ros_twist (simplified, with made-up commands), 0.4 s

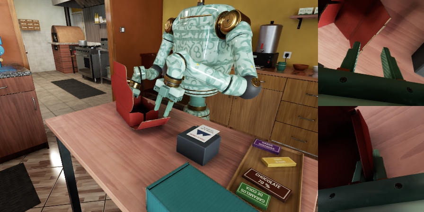R 459 -108 25, 44 -1 -90, -3 -100 0, 9. L 434 254 126, 20 -22 -96, -38 88 -28, 40. Base. Camera 788 832 414, -47 -80 -37, -86 50 2

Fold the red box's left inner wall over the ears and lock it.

right_twist: {linear: {x: 0.000, y: 0.000, z: 0.000}, angular: {x: 0.00, y: 0.00, z: 0.00}}
right_gripper: {position: 0.000}
left_twist: {linear: {x: 0.019, y: 0.077, z: -0.098}, angular: {x: -0.20, y: -0.24, z: -0.83}}
left_gripper: {position: 0.040}
cmd_vel: {linear: {x: 0.000, y: 0.000}, angular: {z: 0.000}}
